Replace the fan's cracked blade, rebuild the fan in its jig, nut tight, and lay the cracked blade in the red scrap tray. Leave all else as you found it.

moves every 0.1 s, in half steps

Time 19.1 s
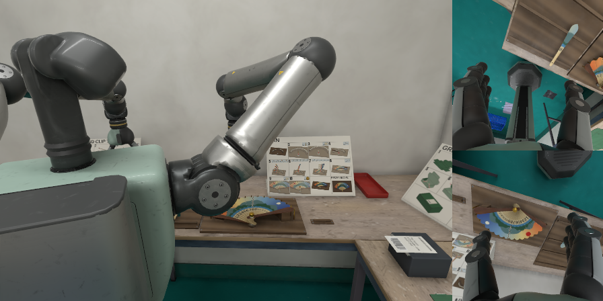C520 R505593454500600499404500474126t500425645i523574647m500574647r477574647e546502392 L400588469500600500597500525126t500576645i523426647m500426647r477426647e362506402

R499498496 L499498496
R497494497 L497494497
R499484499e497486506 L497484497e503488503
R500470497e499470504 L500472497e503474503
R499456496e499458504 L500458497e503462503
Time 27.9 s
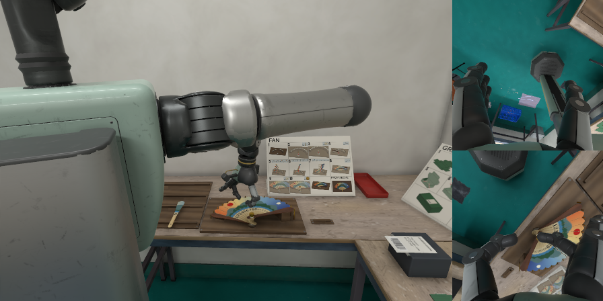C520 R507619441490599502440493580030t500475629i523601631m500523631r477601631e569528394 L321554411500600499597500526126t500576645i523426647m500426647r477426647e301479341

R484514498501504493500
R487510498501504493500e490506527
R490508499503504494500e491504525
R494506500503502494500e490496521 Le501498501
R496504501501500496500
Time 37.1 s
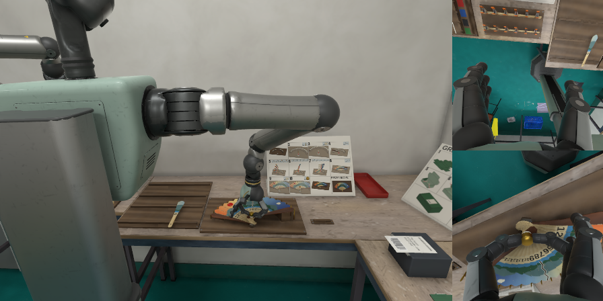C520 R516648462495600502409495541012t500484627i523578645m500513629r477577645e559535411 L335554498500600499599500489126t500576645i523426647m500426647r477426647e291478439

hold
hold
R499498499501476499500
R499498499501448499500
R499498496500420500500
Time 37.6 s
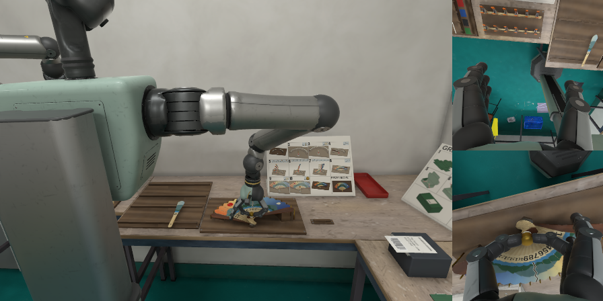C520 R516648461495600501401495516012t500484627i523578645m500513629r477577645e559536411 L335554498500600500599500489126t500576645i523426647m500426647r477426647e291478439

R499498496500398500500e497494517
R500498497500386500500
R500498500500384500500
R500498497500384500500
R500498497500384500500
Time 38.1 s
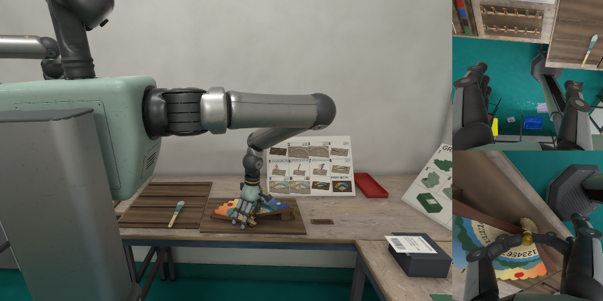C520 R516648461496600496438494422012t500484627i523578645m500513629r477577645e559535415 L335554498500600499599500489126t500576645i523426647m500426647r477426647e291478439

R500498497500382500500e493494527
R499498499500386500500
R500498497501384499500
R500498497501386499500
R500498497499384499500
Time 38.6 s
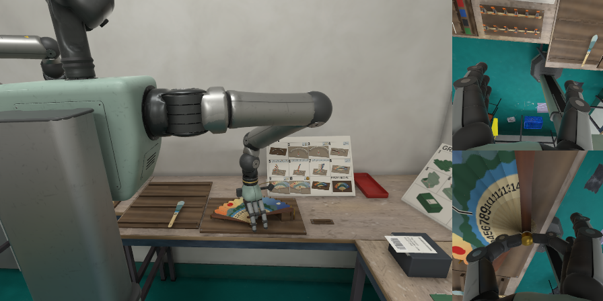C520 R517648461502600495540495409012t500484627i523578645m500513629r477577645e558534419 L335554498500600499599500489126t500576645i523426647m500426647r477426647e291478439

R501498499499386499500
R500498500500386500500e500492506
R500498500500394500500
R499498499500432500500
R500498497500474500500
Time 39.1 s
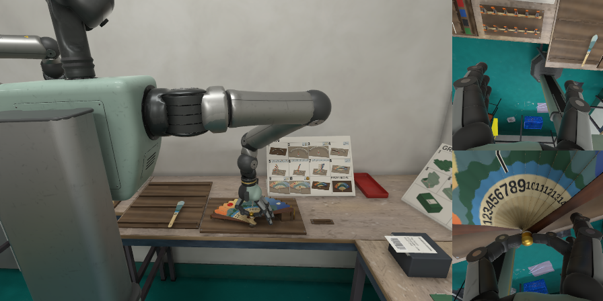C520 R517648461505600498595494468012t500484627i523577645m500513629r477577645e557533420 L335554498500600500599500489126t500576645i523426647m500426647r477426647e291478439

hold
hold
hold
R499498499
hold
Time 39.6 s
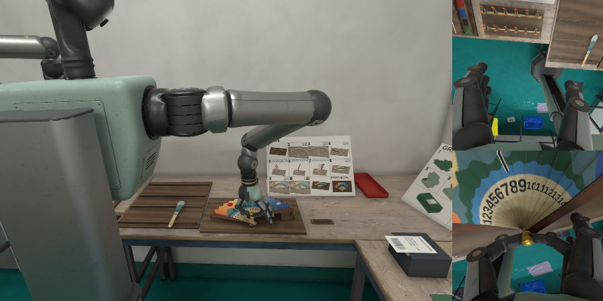C520 R517648461505600498595494469012t500484627i523577645m500513629r477577645e557533420 L335554498500600499599500489126t500576645i523426647m500426647r477426647e291478439

hold
Rt500512493m500480488
Rt500505498m500491497
Rt500499500m500499500
Rm500500499
Rt500499499m500500499
Rm500500499
Rt500498500m500501500
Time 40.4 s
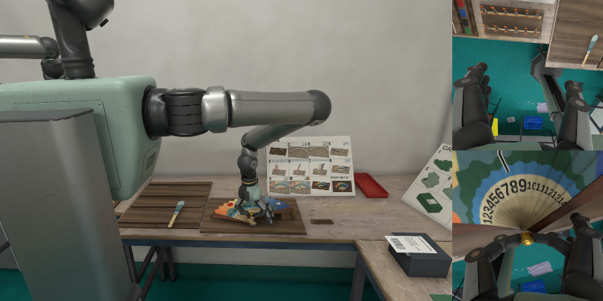C520 R517648461505600498595494468016t500481628i523577645m500515630r477577645e557533420 L335554498500600499599500489126t500576645i523426647m500426647r477426647e291478439

Rt500498500
R500498497500504500500m500501500
R500498497500542500500
R499498499501588501500
R499500499501612501500t500501500i500502499r500502499
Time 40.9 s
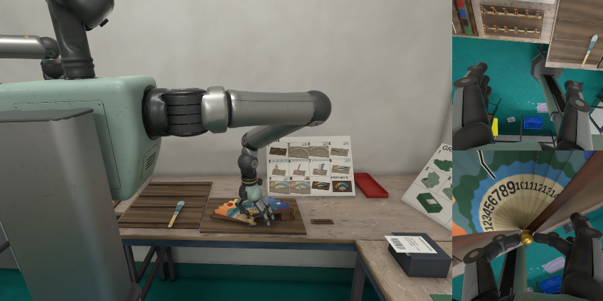C520 R517647461504600497580495441019t500480628i523577645m500516630r477577645e558534420 L335554498500600499599500489126t500576645i523426647m500426647r477426647e291478439

R499500496500616500500i500503499m500501500r500503499e500498503
R499498496500614500500
R497498500500614500500i500502499r500502499
R499498499500616500500
R499498499500614500500
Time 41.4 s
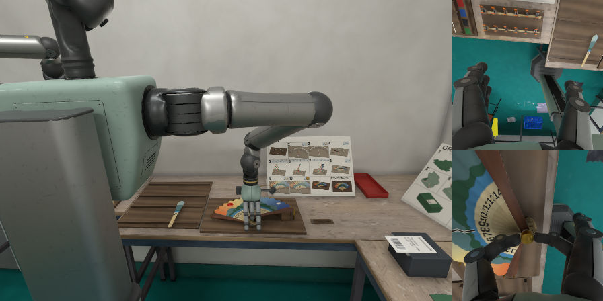C520 R516648461499600495495495400019t500480628i523581644m500517630r477580644e558535418 L335554498500600499599500489126t500576645i523426647m500426647r477426647e291478439

R499498499500614500500
R499500499500616500500e503496492
R499500499500614500500
R499498501500614500500
R500498497500614500500
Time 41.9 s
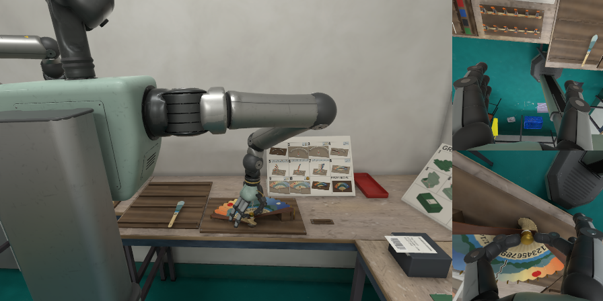C520 R516648461495600498406494466019t500480628i523581644m500517630r477581644e559535414 L335554498500600499599500489126t500576645i523426647m500426647r477426647e291478439

R500498500501616499500
R499498499500614500500
R499498499500614500500
R500498500500614500500
R500500500501616501500e499498501
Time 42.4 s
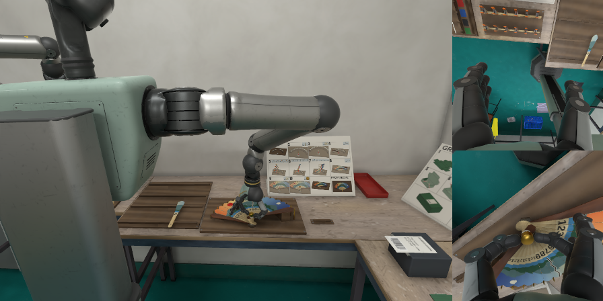C520 R516647462496600503426495567019t500480628i523581644m500517630r477581644e559536411 L335554498500600500599500489126t500576645i523426647m500426647r477426647e291478439

R501500499501614499500
R501498499501616499500
R500498497500614500500i500505497r500505497
R500498497501610501500
R499498499500572500500i500504498r500504498
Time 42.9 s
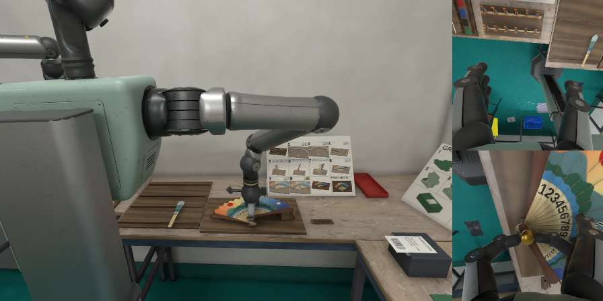C520 R517648462501600505522495597019t500480628i523584642m500517630r477584642e559536411 L335554498500600499599500489126t500576645i523426647m500426647r477426647e291478439

R499498499500528500500i500505497r500505497
Rt500500501i500510494m500501500r500510494
Ri500510493r500510493
Rt500501501i500513490m500499501r500513490
Rt500505501m500496501
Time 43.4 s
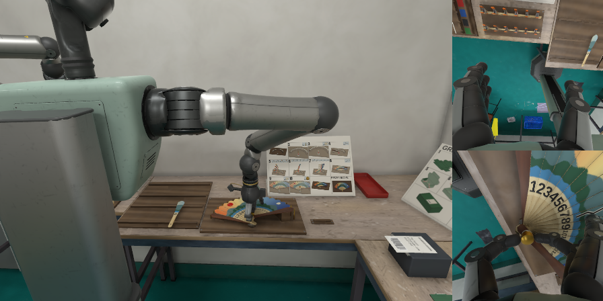C520 R517647462502600505534495594020t500480628i523596634m500518630r477596634e559537412 L335554498500600499599500489126t500576645i523426647m500426647r477426647e291478439

hold
Rt500502500m500495500
Rt500500499m500497498
Rt500503497i500496503m500493495r500496503
R500500497500498500500t500506496i500494505m500490493r500494505
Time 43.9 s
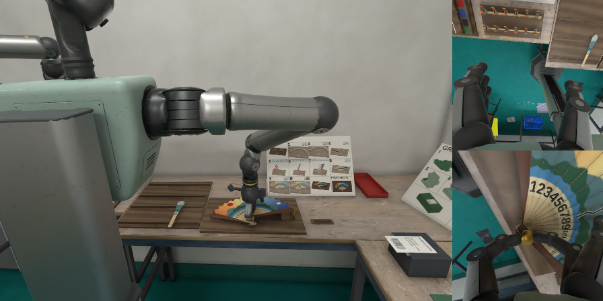C520 R517647462502600505533495594015t500482629i523601630m500515631r477601630e559537412 L335554498500600500599500489126t500576645i523426647m500426647r477426647e291478439

R499500499500480500500i500494505m500491495r500494505
R499498499500456500500i500494505m500491496r500494505
R499498499500426500500i500493505r500493505
R499498499500404500500i500493504r500493504e500494500
R499498499500392500500i500493504r500493504
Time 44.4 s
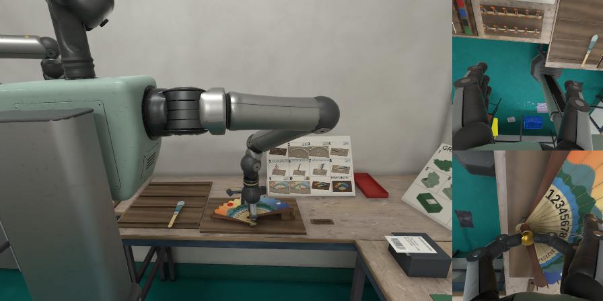C520 R516648462499600505483495598014t500483628i523591638m500514630r477591638e559536411 L335554498500600499599500489126t500576645i523426647m500426647r477426647e291478439

R499496499500390500500i500493504r500493504
R499498499500390500500i500494504r500494504
R499498499500392500500i500494503r500494503
R500498497500390500500i500494503r500494503e500494508
R499498496500388500500i500494503r500494503
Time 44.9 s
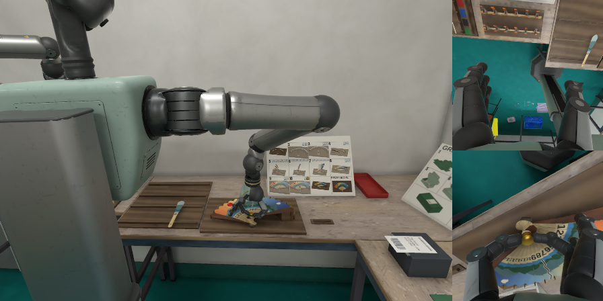C520 R516648462495600502411495546014t500483628i523582643m500514630r477582643e559535411 L335554498500600500599500489126t500576645i523426647m500426647r477426647e291478439

R497498497500388500500
R500498497500390500500
R500498497500390500500e496496521
R500498497500390500500
R500498497500390500500
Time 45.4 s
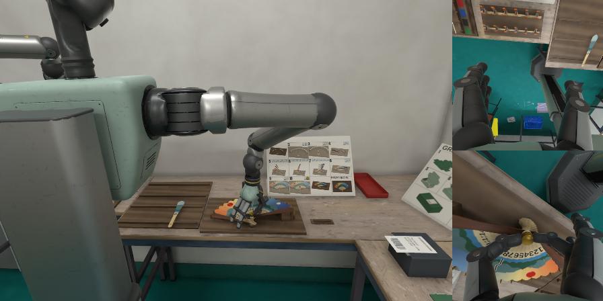C520 R516648461495600497421494438014t500483628i523578645m500514630r477578645e559535415 L335554498500600499599500489126t500576645i523426647m500426647r477426647e291478439

R500498497500390500500
R500498497500390500500
R500498497501390499500e494496520
R500498497501390499500
R499498499500390500500
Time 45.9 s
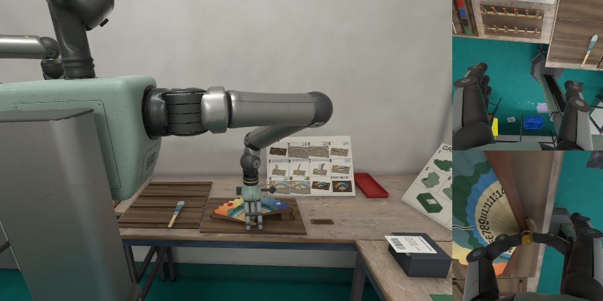C520 R517648461501600495513495401014t500483628i523578645m500514630r477577645e558534419 L335554498500600499599500489126t500576645i523426647m500426647r477426647e291478439

R500498500500392500500
R500498500500390500500e497494511
R501498499500392500500
R501498499500396500500
R500498497500430500500
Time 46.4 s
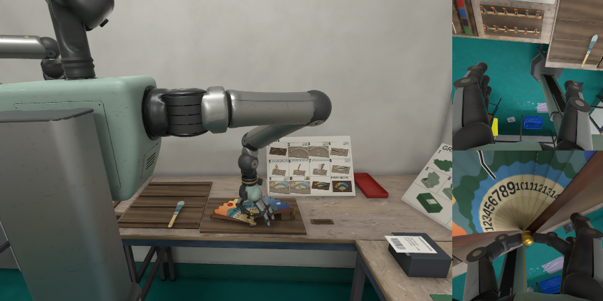C520 R517648461505600498590495458014t500483628i523578645m500514630r477577645e558533420 L335554498500600499599500489126t500576645i523426647m500426647r477426647e291478439

hold
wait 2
Rt500503499m500495498
Rt500501500m500499500
Rt500499500m500501500
hold
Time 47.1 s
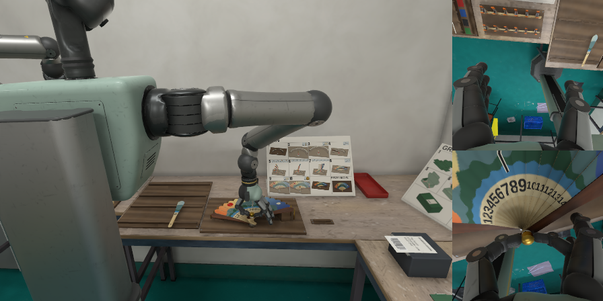C520 R517647461505600498595495468016t500482628i523578645m500516631r477577645e558533420 L335554498500600500599500489126t500576645i523426647m500426647r477426647e291478439

Rt500499499m500500499
Rt500498500m500501500
Rt500498500m500501500
Rt500498500m500501500
R499498499500520500500t500499500
R499498499500566500500
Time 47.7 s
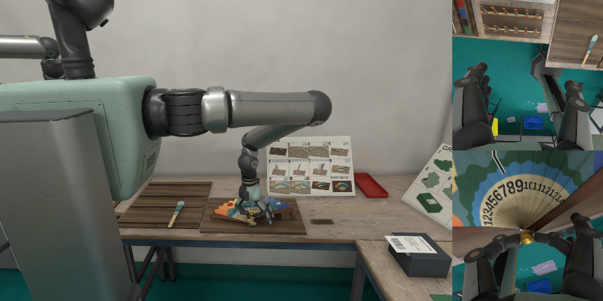C520 R517647461504600498590495457020t500480628i523578645m500517631r477577645e558534420 L335554498500600499599500489126t500576645i523426647m500426647r477426647e291478439

R499498499500602500500i500502499r500502499e500498506
R499500496500614500500i500510495m500501500r500510495
R499498499501616499500i500510495r500510495
R499500496500618500500i500509495r500509495
R499498499500616500500i500506497r500506497
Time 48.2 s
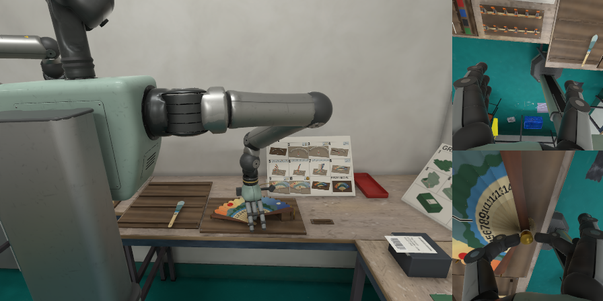C520 R517648461501600495517495402021t500480628i523587641m500518631r477587641e558534419 L335554498500600499599500489126t500576645i523426647m500426647r477426647e291478439

R499498499500616500500i500506496r500506496e503500492
R499498499500616500500i500504497
R497498500500616500500
R499500499500618500500
R499500499500616500500
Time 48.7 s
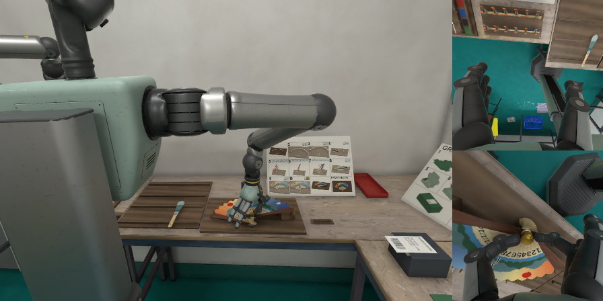C520 R516648461495600497414494449021t500480628i523593637m500518631r477593637e559535415 L335554498500600499599500489126t500576645i523426647m500426647r477426647e291479439

R499498499500614500500e504496487
R500498500501616499500
R500498500501616499500
R499498499500616500500
R499498499501616501500i500501499r500502499
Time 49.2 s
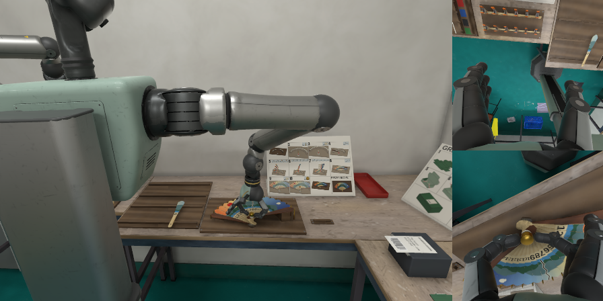C520 R516647462496600502410495543021t500480628i523593636m500518631r477593637e559536411 L335554498500600499599500489126t500576645i523426647m500426647r477426647e291479439

R500500500501616501500t500500501i500505496r500506496
R501500499500614500500i500506496e500496506
R501498499500616500500i500505496r500505496
R500496500500616500500i500504497r500503497
R500498497500616500500i500503497r500503497
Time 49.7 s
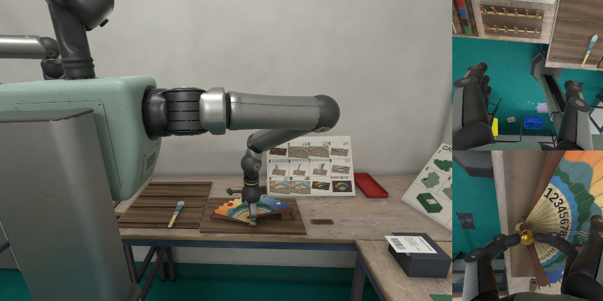C520 R517647462500600505496495600021t500480629i523599632m500518631r477600632e559536411 L335554498500600499599500489126t500576645i523426647m500426647r477426647e291478439

R500500497500594500500
R499500499501548499500i500502498r500502498
R499498499500514500500
R499498499
hold
Rt500503500m500497500
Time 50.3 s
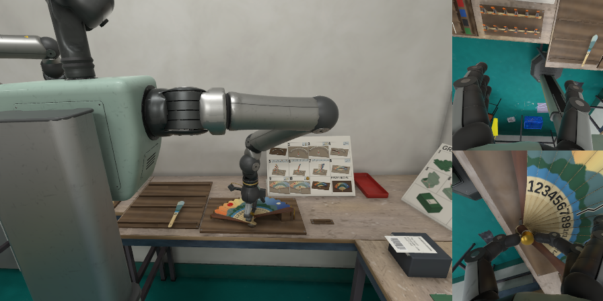C520 R517648462502600505538495592021t500480629i523602629m500518631r477602629e559537412 L335554498500600499599500489126t500576645i523426647m500426647r477426647e291478439

Rt500505500m500495500
Rm500495500
Rt500499500m500499500
Rt500501499i500499501m500496498r500499501
Rt500503497i500497503m500492495r500496504
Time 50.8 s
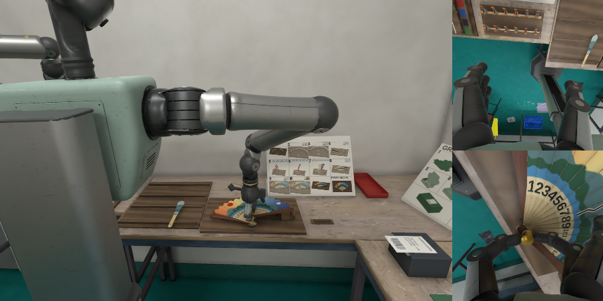C520 R517648462502600505538495592016t500482629i523602629m500515631r477602629e559537412 L335554498500600500599500489126t500576645i523426647m500426647r477426647e291478439

Rt500506496i500494505m500490494r500494505
Ri500494505m500491495r500494505
R500498497501490499500t500506497i500494505m500491496r500494505
R499498499501468499500t500506498i500494505r500494505
R499498499500440500500i500493505r500493505
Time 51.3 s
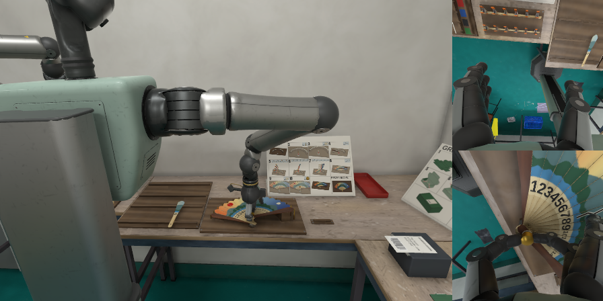C520 R517648462502600505528495596014t500483628i523594636m500514630r477595636e559537412 L335554498500600499599500489126t500576645i523426647m500426647r477426647e291478439

R499498499500414500500i500493504
R499498499500398500500i500493504
R499498499500388500500i500493504r500496502e501490501
R499498499500390500500i500493504r500495503
R499498499500390500500i500493503r500495503
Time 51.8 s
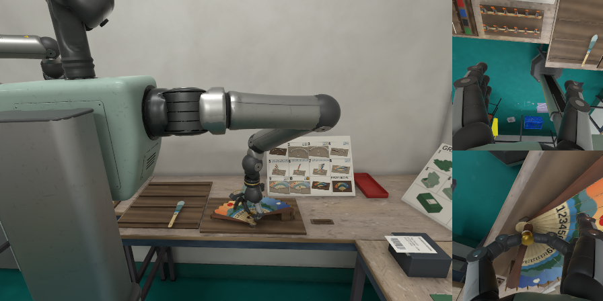C520 R516647462497600505439494579014t500483628i523584642m500514630r477586641e559535411 L335554498500600500599500489126t500576645i523426647m500426647r477426647e291478439

R499498496500390500500m500490495r500495502
R499498496500388500500i500496502r500497501
R499498499500388500500r500497501
R500498497500388500500r500496502
R500498497500390500500e496496521
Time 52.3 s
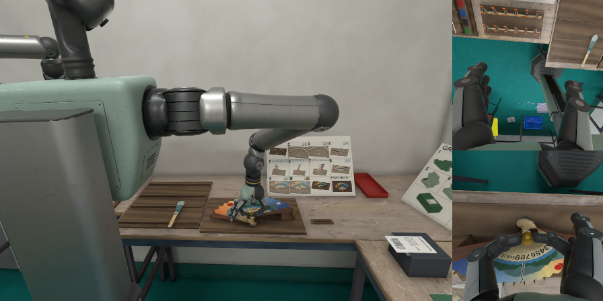C520 R516647461494600500400494498013t500483628i523578645m500514630r477581644e559535412 L335554498500600500599500489126t500576645i523426647m500426647r477426647e291478439

R500498497499390499500
R499498499501388499500
R499498496500390500500
R500498497500388500500
R500498497500388500500e494494523
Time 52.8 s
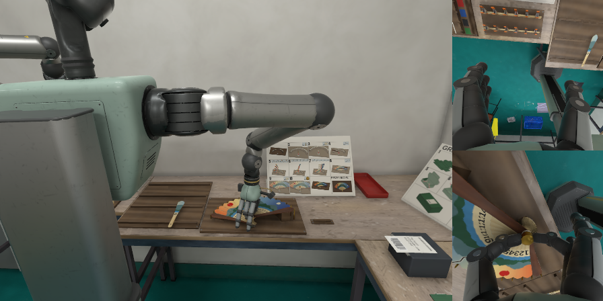C520 R516647461498600495460494409013t500483628i523577646m500514630r477578645e558535417 L335554498500600499599500489126t500576645i523426647m500426647r477426647e291478439

R500498497500388500500
R500498497500390500500
R500498497500390500500
R501498499500388500500
R500498500500390500500e497494511
